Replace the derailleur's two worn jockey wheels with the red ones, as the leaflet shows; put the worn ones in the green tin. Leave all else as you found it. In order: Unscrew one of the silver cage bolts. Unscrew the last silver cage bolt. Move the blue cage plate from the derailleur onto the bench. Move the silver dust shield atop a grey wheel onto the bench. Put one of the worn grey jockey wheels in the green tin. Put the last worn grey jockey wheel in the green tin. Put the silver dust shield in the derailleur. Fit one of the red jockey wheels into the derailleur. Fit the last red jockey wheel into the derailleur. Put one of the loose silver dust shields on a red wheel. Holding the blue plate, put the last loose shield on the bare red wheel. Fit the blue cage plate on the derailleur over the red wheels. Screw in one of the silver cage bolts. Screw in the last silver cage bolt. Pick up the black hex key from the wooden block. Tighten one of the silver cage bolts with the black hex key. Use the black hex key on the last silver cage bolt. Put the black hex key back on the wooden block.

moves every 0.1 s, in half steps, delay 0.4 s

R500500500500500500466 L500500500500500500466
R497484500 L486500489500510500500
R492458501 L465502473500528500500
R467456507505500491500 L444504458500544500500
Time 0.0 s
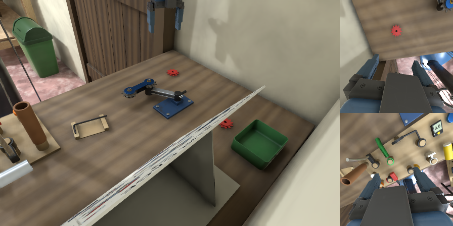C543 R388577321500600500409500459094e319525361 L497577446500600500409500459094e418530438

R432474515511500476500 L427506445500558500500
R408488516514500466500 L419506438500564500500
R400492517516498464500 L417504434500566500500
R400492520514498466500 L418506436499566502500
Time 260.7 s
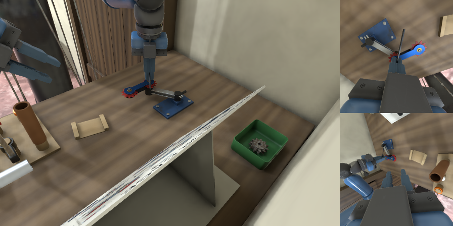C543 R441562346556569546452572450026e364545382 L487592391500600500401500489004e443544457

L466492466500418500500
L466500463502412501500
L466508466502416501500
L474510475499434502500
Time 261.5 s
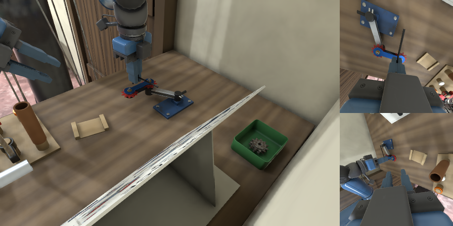C543 R441562346556569546452572449026e364545382 L476590380500600501450501413004e445545452

L500500500
hold
L500506500
L500510500
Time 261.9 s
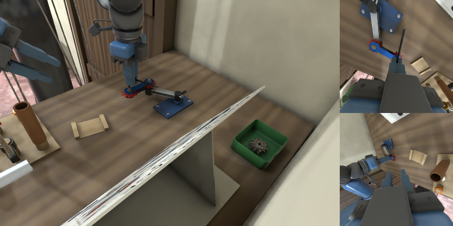C543 R441562346556569546452572449026e364545382 L475591379500600500459500409004e446545452

L498508499
L500504497
L501504498
L503504500
L502504501
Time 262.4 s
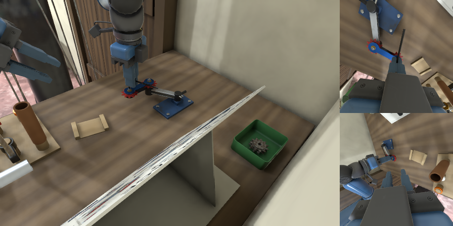C543 R441562346556569546452572449026e364545382 L475592379500600500459500409004e446545452

L500504503
hold
L498504503
hold
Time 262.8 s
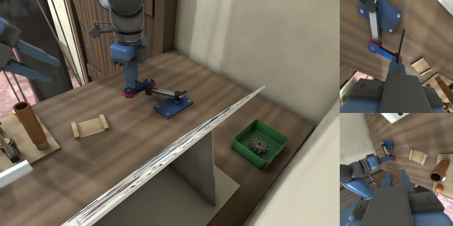C543 R441562346556569546452572449026e364545382 L475592379500600500458500409004e446545452

L496502502
L496502499
L497502498
L500502497
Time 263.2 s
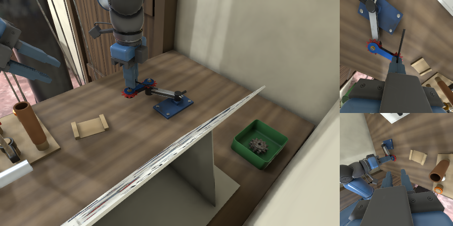C543 R441562346556569546452572449026e365545382 L475592379500600500459500409004e445545453

L501502496
L502502497
L504502498
L503502502
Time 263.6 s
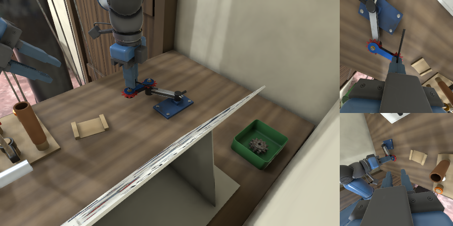C543 R441562346556569546452572449026e365545382 L475592379500600500458501409004e446545452

L503502505
L501502506
L498502506
L495502503
